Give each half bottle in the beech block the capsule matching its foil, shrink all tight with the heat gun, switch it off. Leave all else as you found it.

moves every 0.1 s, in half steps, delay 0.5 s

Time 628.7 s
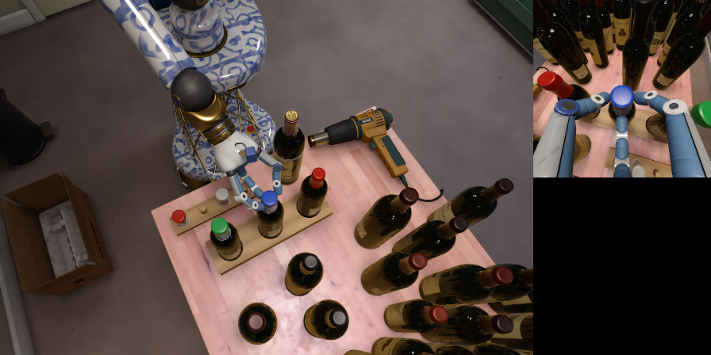C567 R497671315552564443414539466038t500472647i524514647m477513647e420592405

R423548520500512498500
R417560496500514500500
R419564484500516500500e502506482
R420564480501518502500e501510471
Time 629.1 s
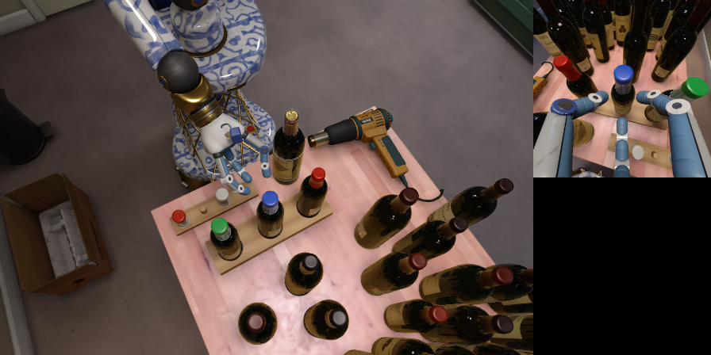C567 R488670327551564442414538466049t500467647i528517647m472516647e412589419

R417566479501518502500e498514467
R417564479500518502500e494520466
R420562480500518502500
R426558482501516502500
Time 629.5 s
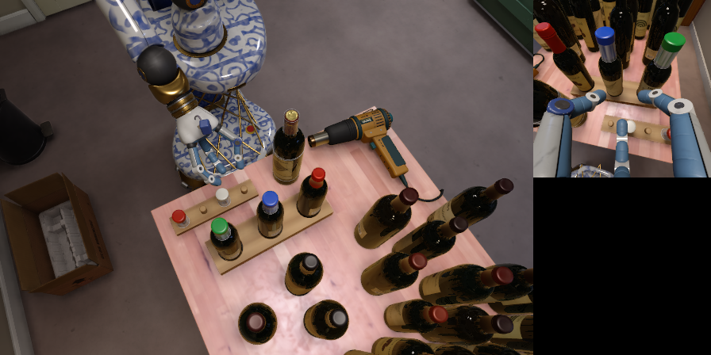C567 R473679331547563438412539473052t500465647i529517647m471517647e411588422

R434552484501514502500
R451538488500512500500
R469522492500508500500
R486510497
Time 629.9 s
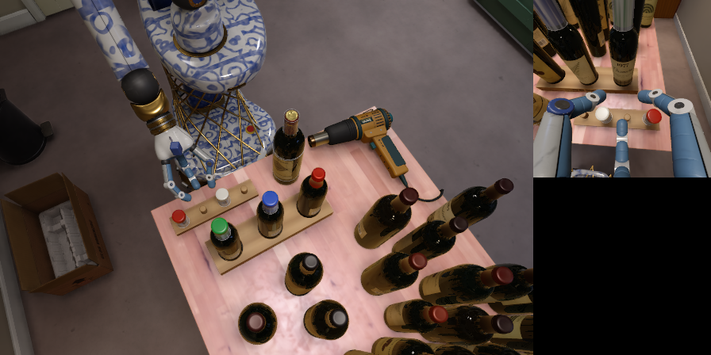C567 R453694325538563432409539485052t500465647i529517647m471517647e408594413

hold
hold
hold
R501508496
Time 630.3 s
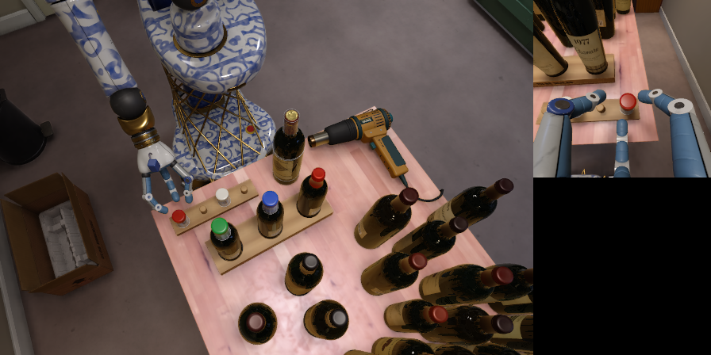C567 R442702322532563429408539493052t500465647i529517647m471517647e405598409

R504520491
R505528487e499520473
R506532485500500502500e499524471
R504530491e500522473
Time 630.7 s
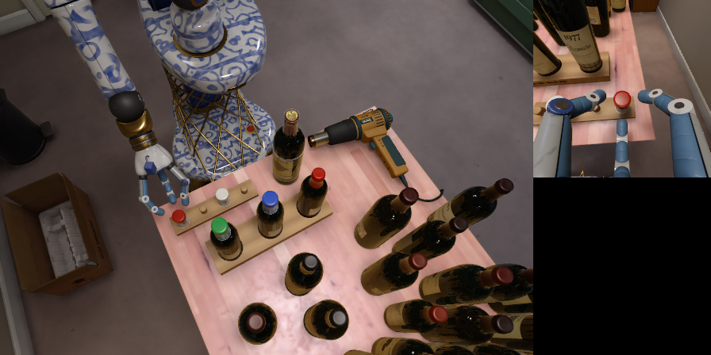C567 R440704321531563429408539495052t500465647i529517647m471517647e405599408

R503526497
R500522500
R500518500
R500512500
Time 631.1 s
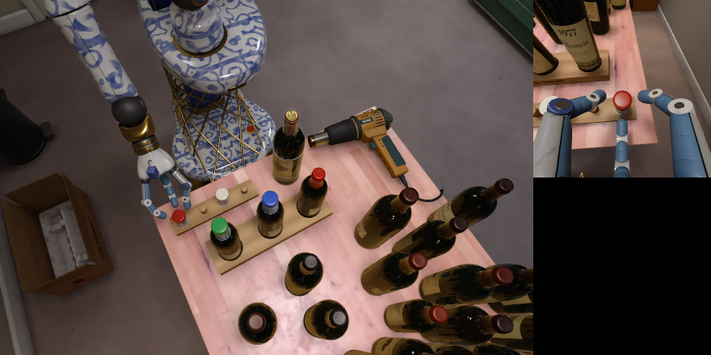C567 R441707319531563429408539495052t500465647i529517647m471517647e405601405

hold
hold
hold
Rt500506500i495497500m504498500
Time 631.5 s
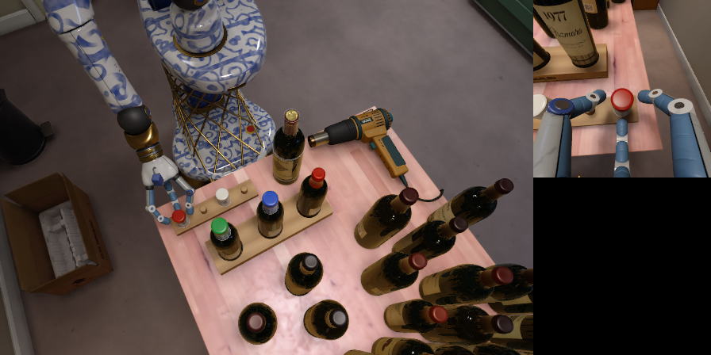C567 R441713318531563428408539495052t500465647i529517647m471517647e405605400

hold
Rt500506500m504498500
Ri499499500m501499500
Rt500505498i495497498m505497498
hold
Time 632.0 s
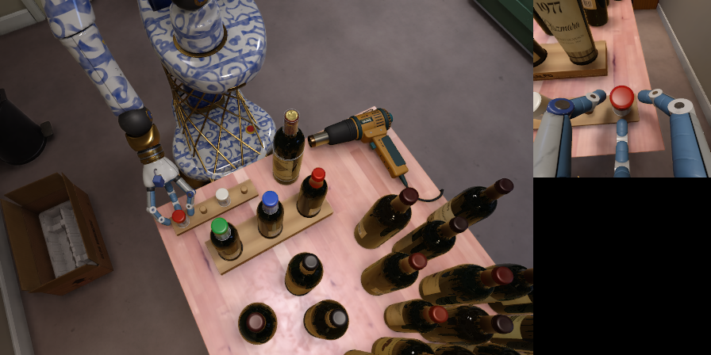C567 R441715318530563428408539495052t500466647i529517647m471517647e405606399

R500494500
R500486500i496497499m502499500
R500474500i497496499
R500460500
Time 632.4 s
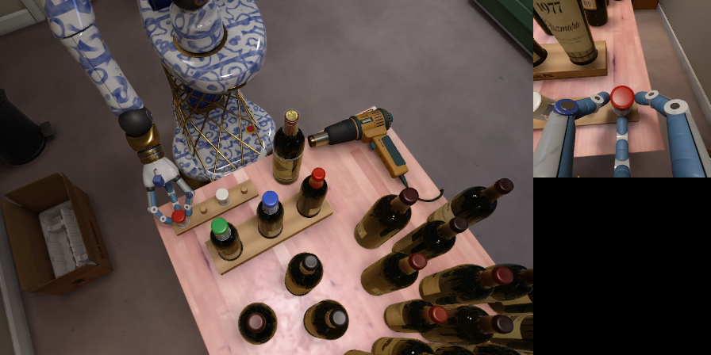C567 R441714318530563428408539495041t500472647i525515647m475515647e405606399

R502448499
R504438499500498498500e493472544
R518432502500490498500e477480552
R536430505500480498500e455498555
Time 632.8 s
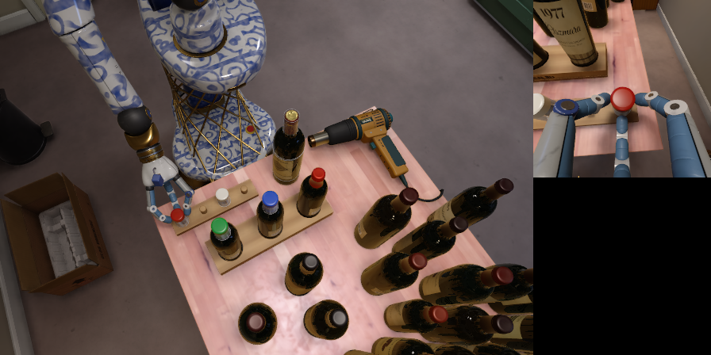C567 R441713318530563428408539495036t500474646i523515646m479512645e405605400

R552432507499470498500
R558434508499466498500
R560432509499464498500
R564432508499464498500
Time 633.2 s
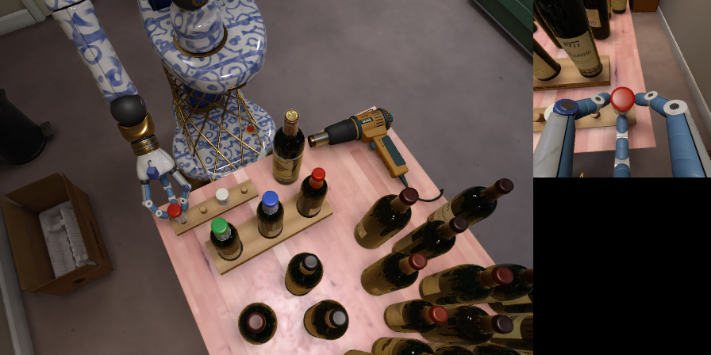C567 R442701318531563429408539494036t500474646i523515646m479512645e406599407

R564434508499464498500
R567436511500462498500e469572474
R567440511500462498500
R570446507500462498500
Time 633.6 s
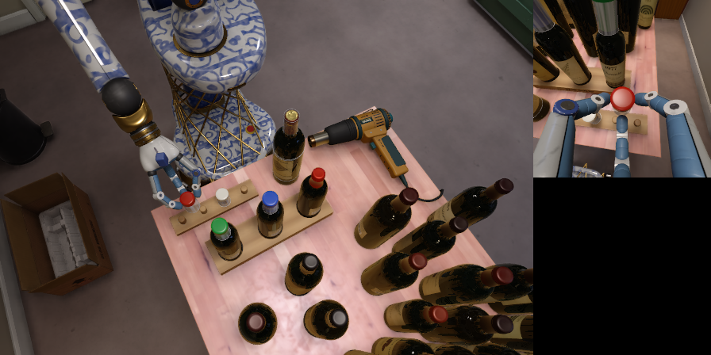C567 R454687321546564438411538474036t500474646i523514646m479512645e393603417

R573452506500464498500
R575456506500464498500
R577460505500464498500
R578466503500464498500
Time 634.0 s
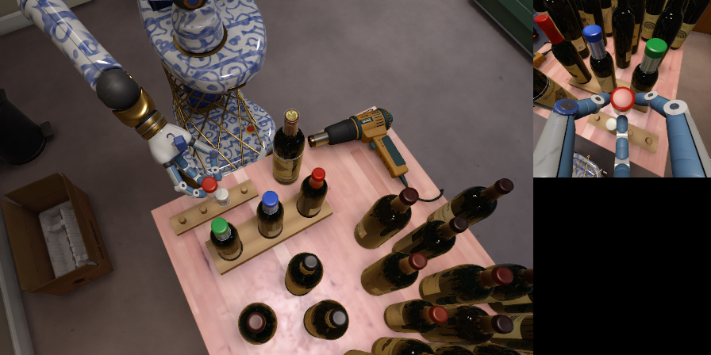C567 R468673323560564452421538452036t500474646i523514646m479512645e381620417

R578472503500466498500
R578476501500466500500
R566482500500472500500e552506447
R545490501500482500500t500503500i498495499
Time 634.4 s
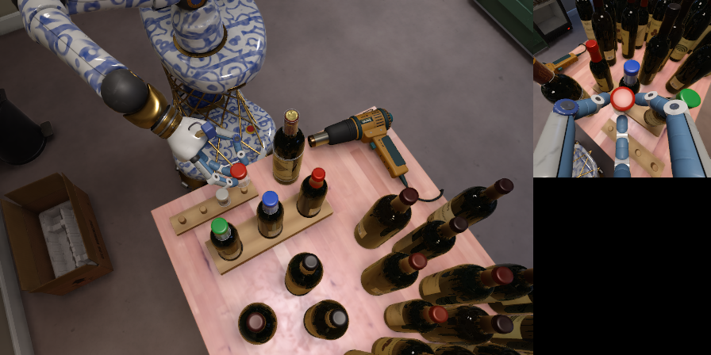C567 R483662325571563470437538432036t500474646i523514646m479512645e383629405

R524494502500490500500
hold
hold
hold
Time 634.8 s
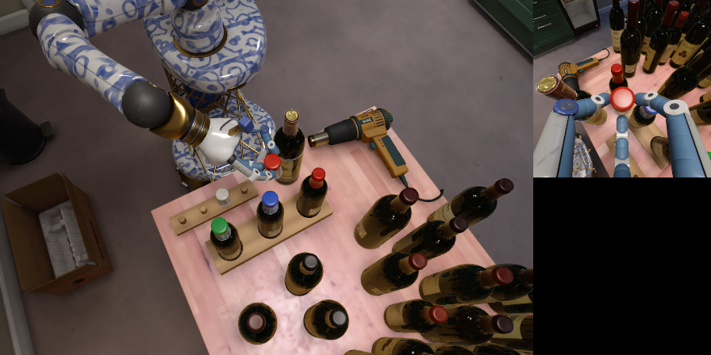C567 R501656326577563491458539418036t500474646i523514646m479512645e397633387

hold
R513498499t500502499i497497499
R528496497
R547492495
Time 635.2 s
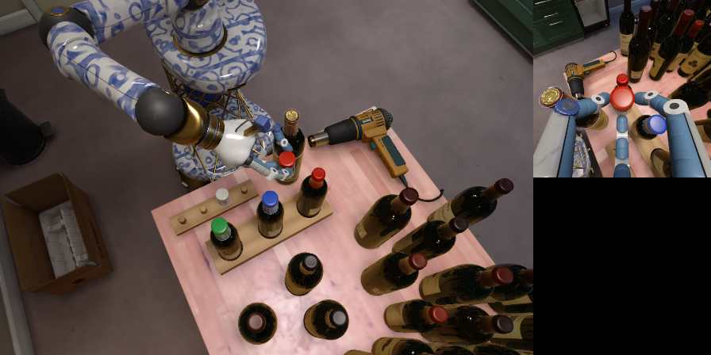C567 R504655327577563494462539416036t500473647i524514646m479512645e400633385

R559490494t500503499
R561492495
R552494497
R533502498
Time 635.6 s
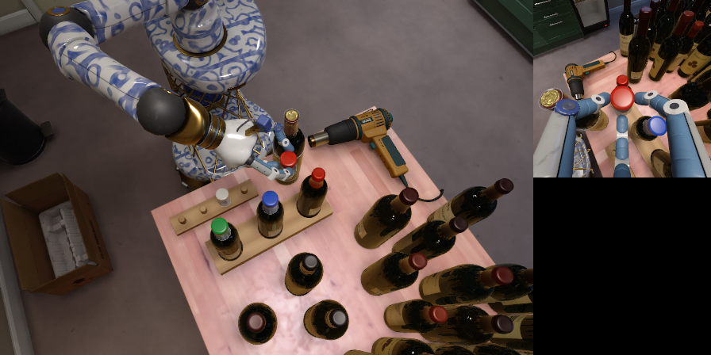C567 R507655326577563494462539416036t500473647i524514646m479512645e401633384

R516512500
R506518500
R502518500
R500520500
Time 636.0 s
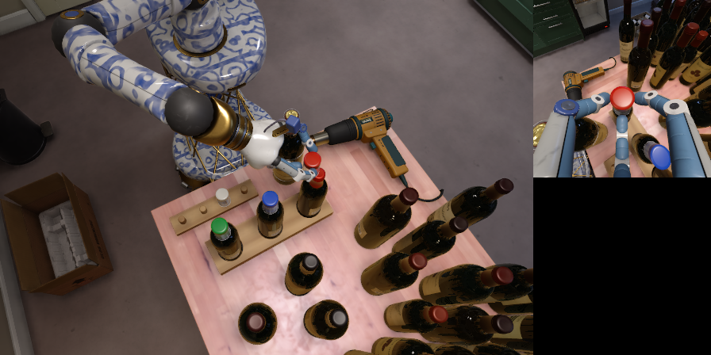C567 R518653325577563494462539416036t500473647i524514646m479512645e408631380

R500524500
R501534502
R501542502
R502542500
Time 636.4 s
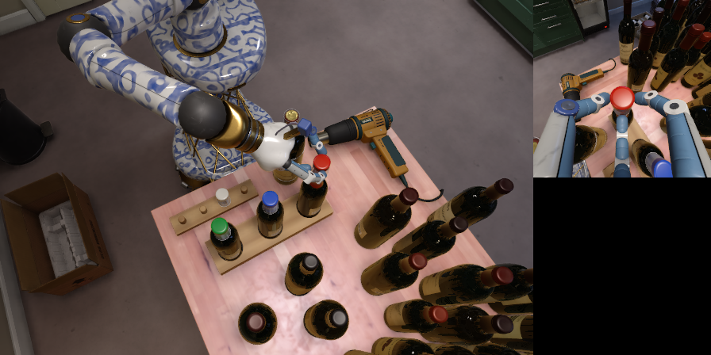C567 R521656325577563494462539416036t500473647i524514646m479512645e411631378

R502540500e499510498
R502530500
R500520500
hold
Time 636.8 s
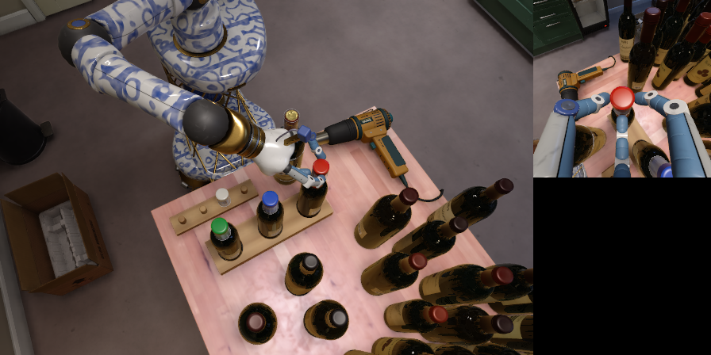C567 R522663325578563494462539416036t500473647i524514646m479512645e410635377

hold
hold
R498502501t500501500i498499500
R498498501t500499500i499500500
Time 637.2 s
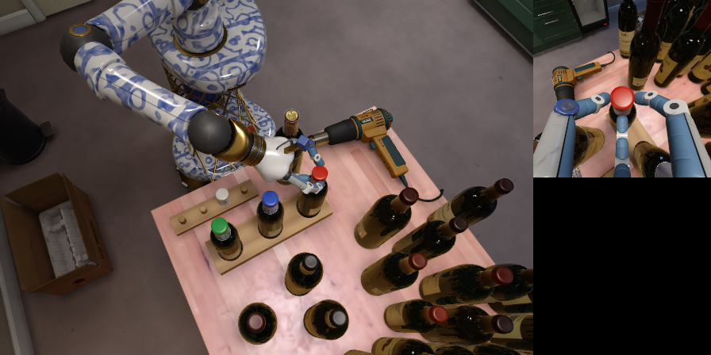C567 R522670325578563494462539416036t500473647i524514646m479512645e410637377

R496488499i501500500m499501500
R496472499t500498500i501501500m498501500
R494450499t500498500i503501500m497502500
R495430497t500497500m497502500
R503410497t500492500i507504500m492505501
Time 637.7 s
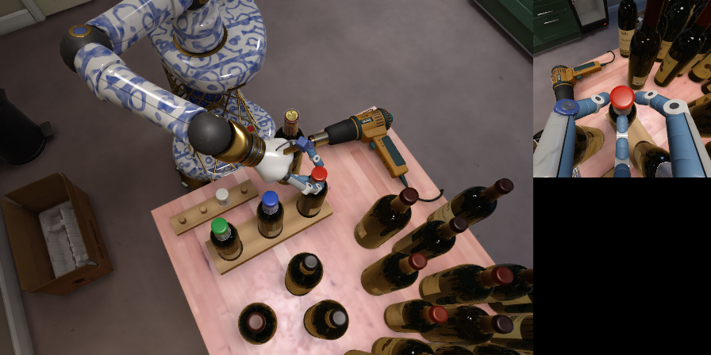C567 R521670325578563494462539416037t500473647i525513647m479512645e409637377

R514402501500502500500t500487500i511507500m487507501
R541422518500506502500t500483500i515509500m483509501
R569450538499512504500t500482500i516510500m482510501
R586480550499514504500t500482499i517510499m482510500e546432515
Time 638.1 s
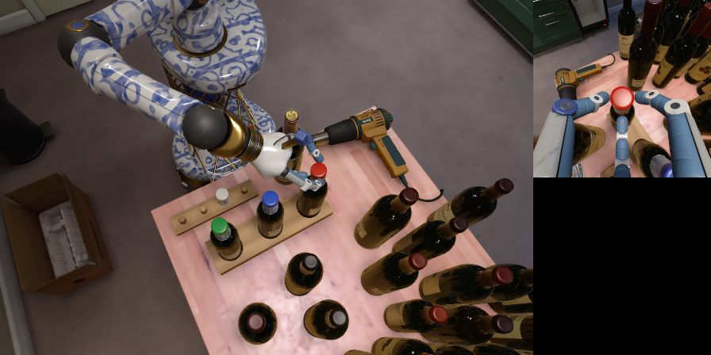C567 R520662325577563494462539416041t500471647i526515647m477514645e409635378

R593500556501516502500t500482500i517510500m483510500
R591514558501516502500t500482500i517510500m483510500
R588524559499516504500t500483500i517510499m483510499
R584534560499514504500t500483500i516509499m483510499
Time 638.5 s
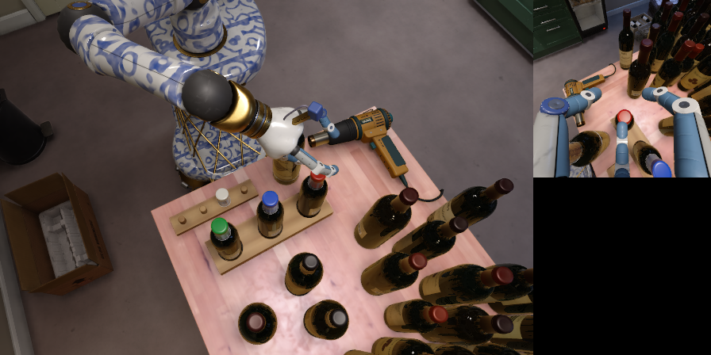C567 R526645327577564492459539417070t500456647i538522647m464521647e414626379

R580546559501514504500t500489500e580438534
R576558558501516504500t500493500e589438541
R572566557499516504500t500497499e596446544
R567572554499514504500e603454548
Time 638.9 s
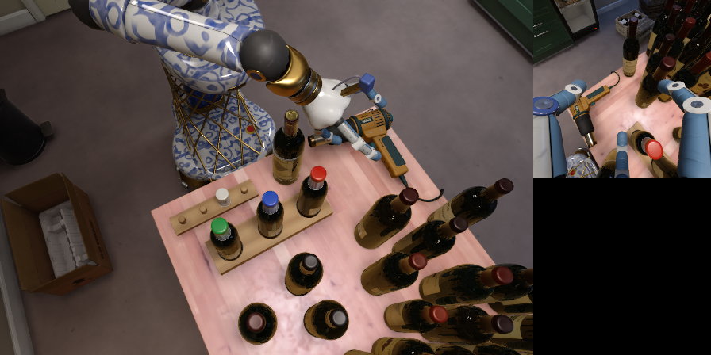C567 R546646339573566484449538423117t500433647i558534647m443533647e425612382

R562576550499512504500t500499500
R557584545499512504500
R550588533499510504500
R538582520499506504500
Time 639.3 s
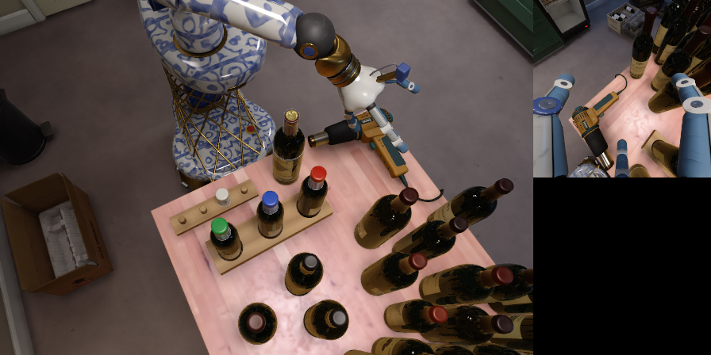C567 R565659353568569476438537430142t500419647i571541646m428541646e447597391

R529576509497504503500
R520564503
R514542501
R505526497e544510531
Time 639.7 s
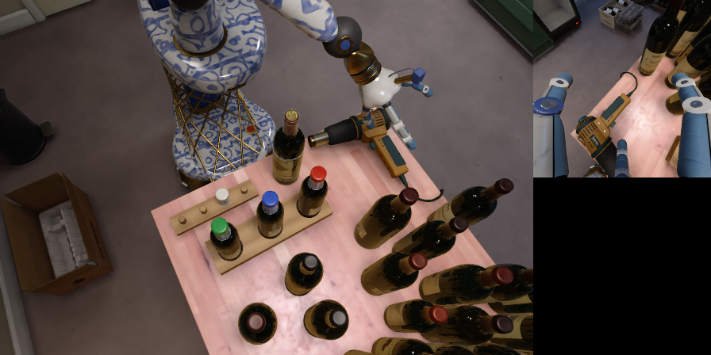C567 R576674361565570471433536436142t500417647i571541646m428541646e465592399

hold
R499504498
hold
R500500500
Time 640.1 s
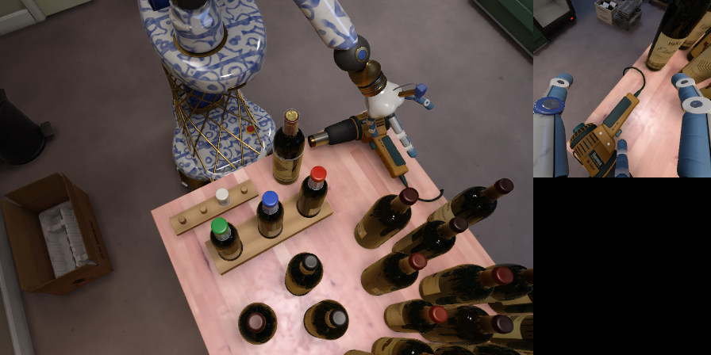C567 R582689363564571470431536437142t500417647i571541646m428541646e486593410

R502504500
R502516500
R505530503
R505540503
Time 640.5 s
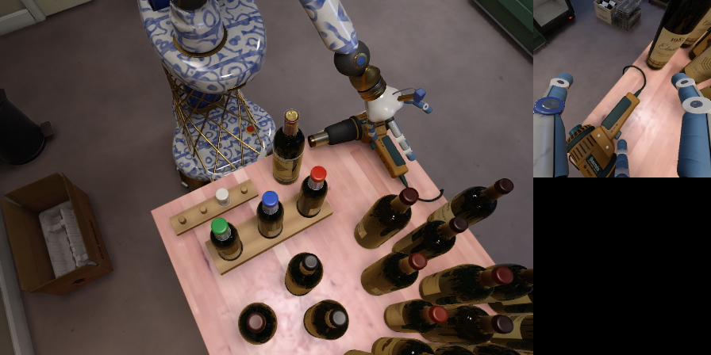C567 R582691362564571469430536438142t500417647i571541646m428541646e492594414

R506538501498498501500
R502528500
R500520502
R499518504
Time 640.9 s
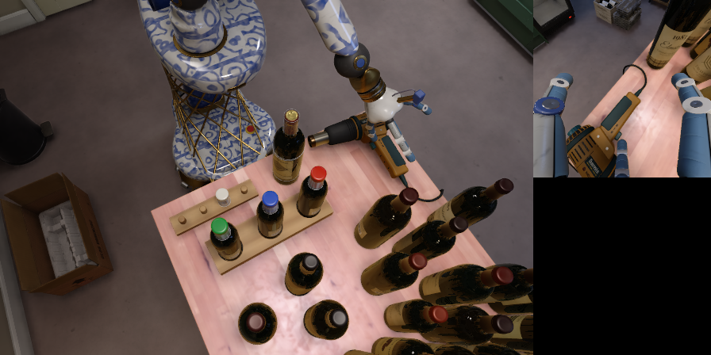C567 R583694362564571469430536438142t500417647i571541646m428541646e496596416

R500516500
R503514497m499500500
R506514491
R509512488m494501498
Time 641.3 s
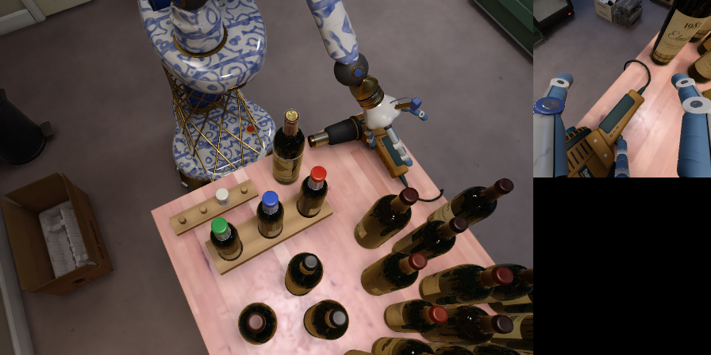C567 R583701362564571469431535437142t500417647i571541646m428541646e501599419

R509510488m491501497
R510510486m489501497
R510510486m487501496
R510512484m487502496
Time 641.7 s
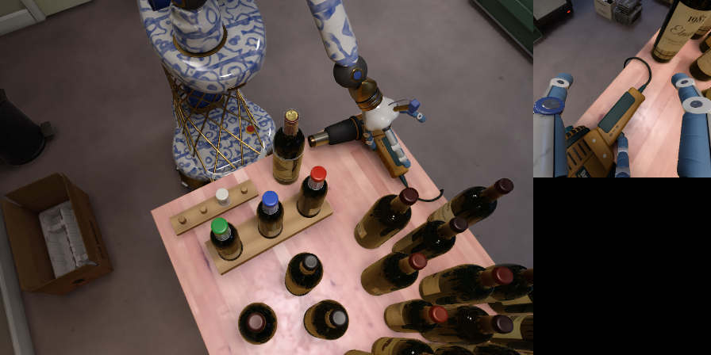C567 R583703362563572469430534437142t500417647i571541646m436540649e503601419

R510508486m488504495
R510500486m489505495
R505484489501502496500m489506495
R502466492503504497500m491507495
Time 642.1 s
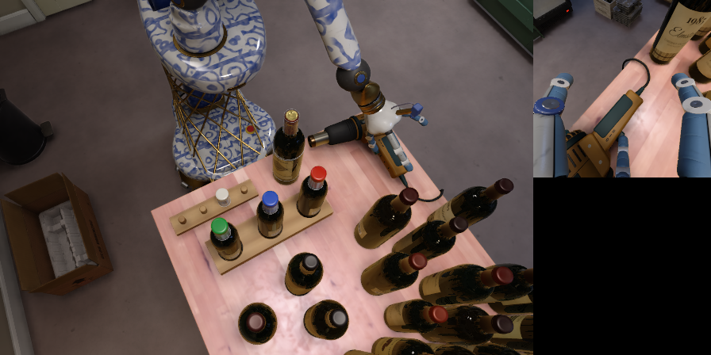C567 R584703360562572469430534437142t500418647i571541646m434538649e502602415

R498458500506510501500m498503499
R491464510511518507500m506499502
R487474517516526510500m508498503
R486490533519528515500
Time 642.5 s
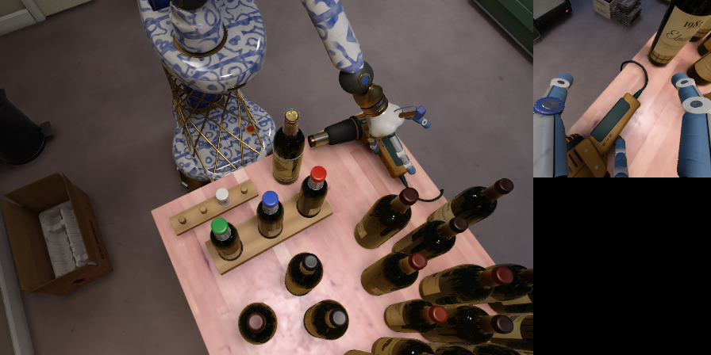C567 R585702358562572470430534437142t500418647i571541646m427538647e501602413

R485498535518528517500
R485500533518526517500m501499501
R485502533518526517500
R486502532518528517500
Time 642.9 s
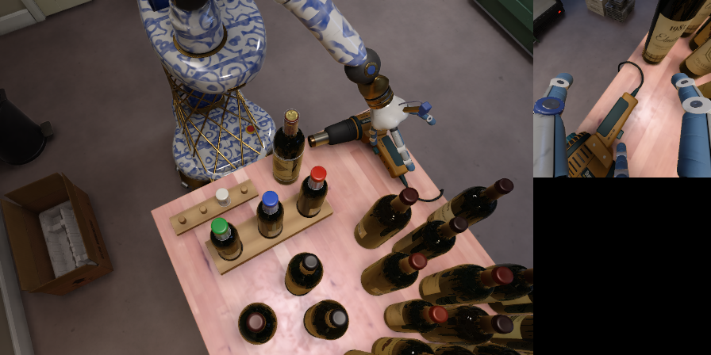C567 R584695359557576468423535446142t500417647i571541646m424543645e489601402

R484502531518528517500
R484502533519528515500
R484502533518528517500
R486502532518526517500
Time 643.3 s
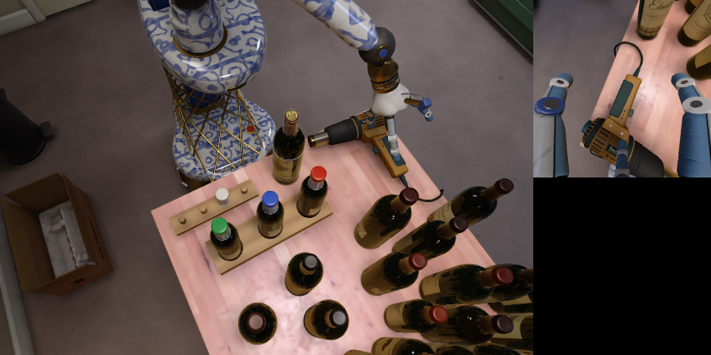C567 R580695367538587470409530471142t500418647i571541646m428541646e488601401

R486502532518526517500
R486502532518528517500
R486502530515524514500
R488502522512518511500
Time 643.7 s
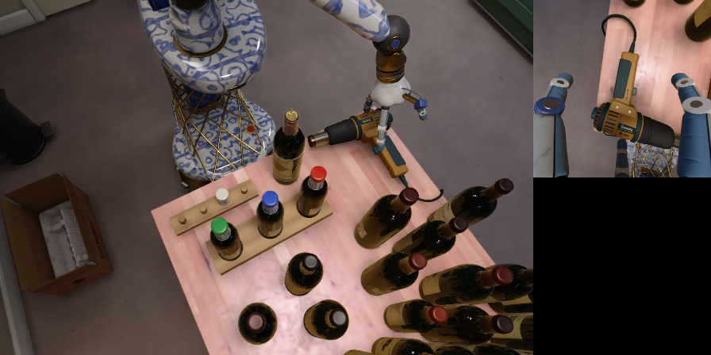C567 R576696373524594475403523491142t500418647i571541646m429541647e490602401

R492502515508512508500
hold
hold
hold
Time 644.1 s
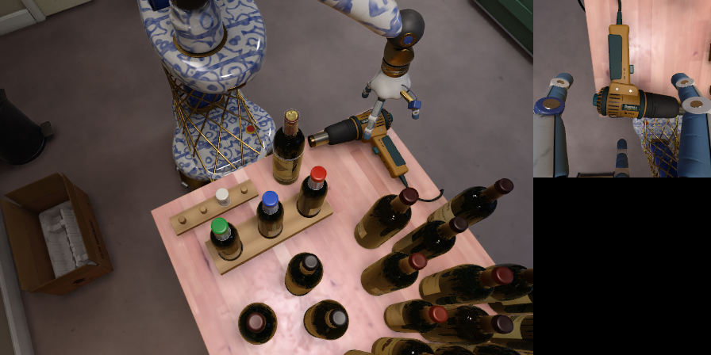C567 R573696381507599486402509515142t500418647i571541646m429541647e495605402

R498512500500502500500t500505500i495497501m505498500
R497526503t500511500i490494501m510495500
R496544507500502500500t500511500i489494500m510494500
R496556507500502500500t500505500i499500500m500499500
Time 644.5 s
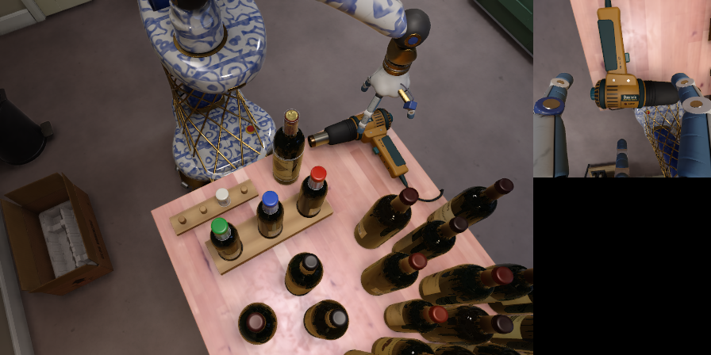C567 R572697383503599490402505520142t500418647i571541646m429541647e496606402

R497554505500502500500i498499501m502498501
R497544503i498499500m502499500
R498540501t500501499i497498499m503499499
R498540500t500503499m502499499
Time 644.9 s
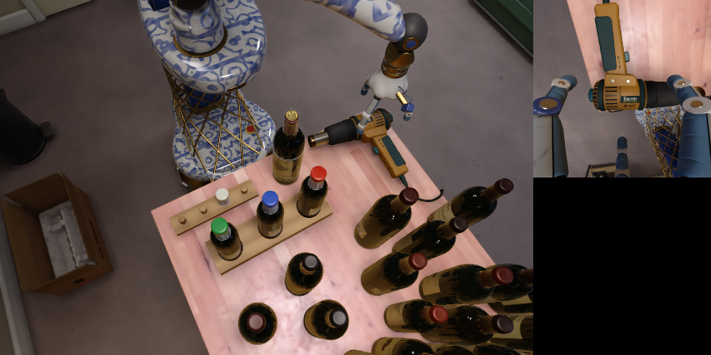C567 R571700383503599490402505521133t500425647i564537647m436537647e497607401

R500540500t500503500i499499500m501499500
R500538500t500504501i497498501m504498501
R500534500t500499500i499499500m501499500
R498526500t500502501i495497501m504498501
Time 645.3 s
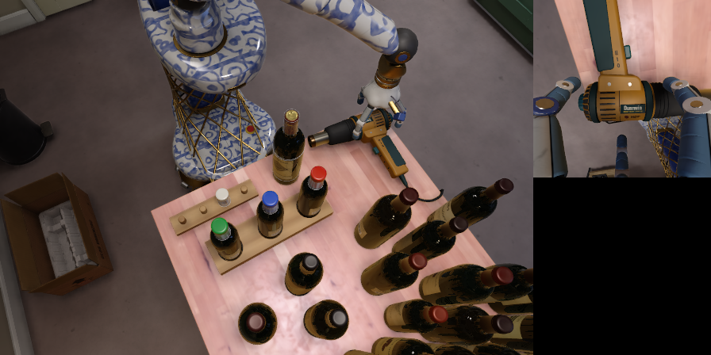C567 R571711384503599490403505522126t500428647i561535648m439535648e499611400

R498514501t500499499i501501499m498501499
Rm498501499
Ri502502499
R500500500i501502500
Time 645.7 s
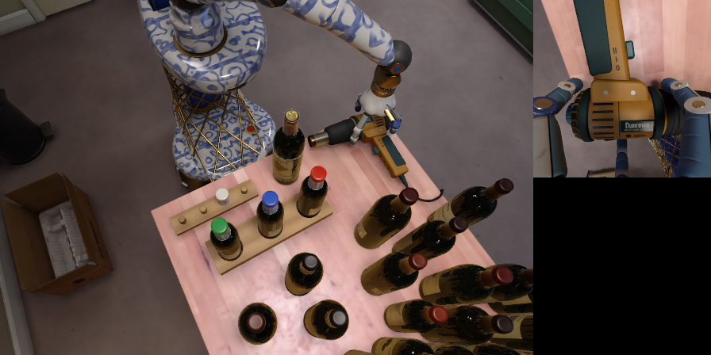C567 R571720384503599490403505523120t500432647i559534647m441534647e502615399

Rt500504500i500501500m502499500
Rt500506500m505497500
hold
Rm505497500
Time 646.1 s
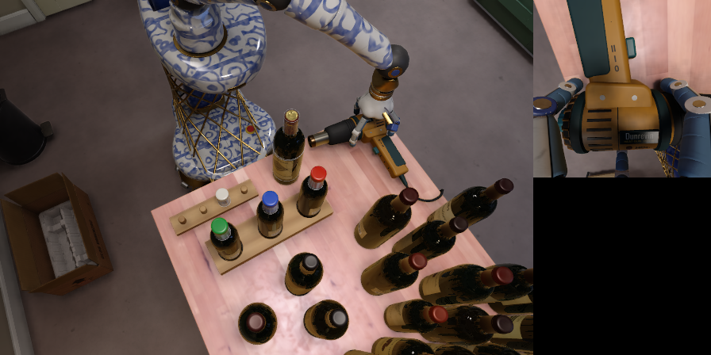C567 R571722384503599490403505522121t500431647i559533647m441534647e503617398

Rm505497500
Rt500501500m505497500
Rt500500501m505497500
Rt500497500m505497500
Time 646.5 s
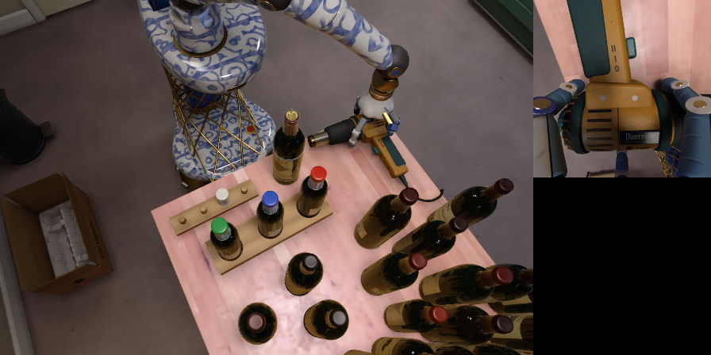C567 R571722384503599490403505522116t500436646i560534646m444532646e503617398

Rm505497500
Rm505497500
Rm505497500
Rm505497500
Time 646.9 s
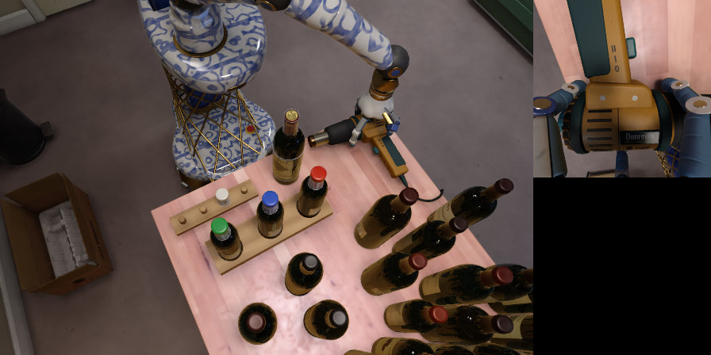C567 R571722384503599490403505522112t500437646i560534646m449529646e503617398

Rm505498500
Rm505498500
Rm504498500
Rm504497500
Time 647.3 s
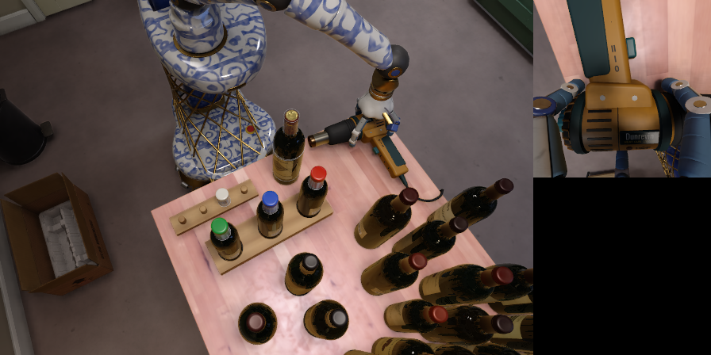C567 R571722384503599490403505522109t500434646i560534646m454526646e503617398

Rm504497500
Rm504497500
Rm504498500
Rm504498500
